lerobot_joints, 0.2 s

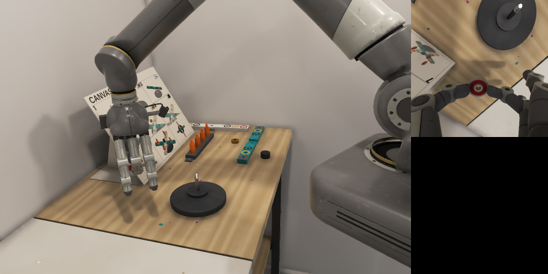R joints -12 40 24 91 -36 60 -134, 588 292 107, 1 1 -100, -94 33 -1, 30, tips 0 -30 158, 30 96 176, 0 24 160, -30 95 176. Torso joints 758. Base. Camera -157 606 508, 74 -55 -39, -61 -79 -6
{"j1.pos": -12.0, "j2.pos": 40.5, "j3.pos": 23.8, "j4.pos": 91.3, "j5.pos": -35.8, "j6.pos": 60.2, "j7.pos": -134.2, "grip.pos": 20, "thumb_x.pos": 0.0, "thumb_y.pos": -30.1, "thumb_z.pos": 158.2, "index_x.pos": 30.3, "index_y.pos": 96.4, "index_z.pos": 175.7, "middle_x.pos": 0.0, "middle_y.pos": 23.5, "middle_z.pos": 160.2, "ring_x.pos": -30.3, "ring_y.pos": 94.5, "ring_z.pos": 176.1, "t1.pos": 758.1, "forward.pos": 0.0, "left.pos": 0.0, "turn_left.pos": 0.0}

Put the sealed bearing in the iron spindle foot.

{"j1.pos": -7.1, "j2.pos": 33.3, "j3.pos": 25.3, "j4.pos": 102.7, "j5.pos": -33.3, "j6.pos": 55.9, "j7.pos": -134.4, "grip.pos": 10, "thumb_x.pos": 0.0, "thumb_y.pos": -23.4, "thumb_z.pos": 155.1, "index_x.pos": 30.3, "index_y.pos": 94.8, "index_z.pos": 176.2, "middle_x.pos": 0.0, "middle_y.pos": 13.5, "middle_z.pos": 155.9, "ring_x.pos": -30.3, "ring_y.pos": 94.4, "ring_z.pos": 176.2, "t1.pos": 758.1, "forward.pos": 0.0, "left.pos": 0.0, "turn_left.pos": 0.0}
